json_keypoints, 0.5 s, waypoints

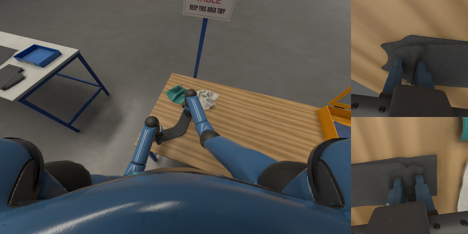R 592 -97 18, 0 0 -100, 95 -32 0, 22. L 391 130 19, 0 0 -100, 19 -98 0, 25. Base. Head 0 60. Camera 97 0 817, 50 0 -87, 0 -100 0
{"right": {"points": [591.7, -96.5, 138.2, 571.7, -89.7, 18.2, 611.8, -103.4, 18.2]}, "left": {"points": [391.1, 129.8, 139.1, 394.9, 107.4, 19.1, 386.4, 151.7, 19.0]}, "base": [0.0, 0.0, 0.000], "head": [0.001, 1.048]}

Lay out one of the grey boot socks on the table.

{"right": {"points": [598.8, -98.8, 136.8, 572.2, -89.7, 16.8, 625.3, -107.9, 16.8]}, "left": {"points": [389.4, 138.1, 137.9, 394.4, 109.7, 17.9, 383.4, 166.3, 17.9]}, "head": [0.003, 1.046]}
